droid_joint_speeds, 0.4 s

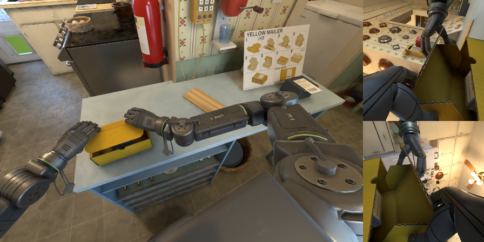R joints 60 53 -90 128 -28 -39 61, 514 -48 926, 77 19 -60, 28 75 60, 46, tips 13 10 104, 18 68 105, 3 68 105, -11 69 102, -23 70 92. L joints 27 56 -46 121 47 -10 -22, 527 103 927, 72 -34 -60, -14 79 -60, 46, tips 12 -10 105, 17 -69 105, 4 -68 105, -10 -69 102, -23 -70 91. Torso joints 680. Base. Head -28 50. Camera 140 -36 1346, 55 -30 -78, -47 -88 1

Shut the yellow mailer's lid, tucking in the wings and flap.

[-0.01, 0.00, 0.01, 0.00, 0.00, 0.00, -0.01, 0.62, 0.000, 0.000, 0.000, 0.000, 0.000, 0.000, 0.000, 0.000, 0.000, 0.000, 0.000, 0.000, 0.000, 0.000, 0.000, -0.01, 0.00, 0.01, 0.00, 0.01, -0.01, -0.01, 0.47, 0.000, 0.000, 0.000, 0.000, 0.000, 0.000, 0.000, 0.000, 0.000, 0.000, 0.000, 0.000, 0.000, 0.000, 0.000, 0.000, 0.000, 0.000, 0.000, 0.00, 0.00]
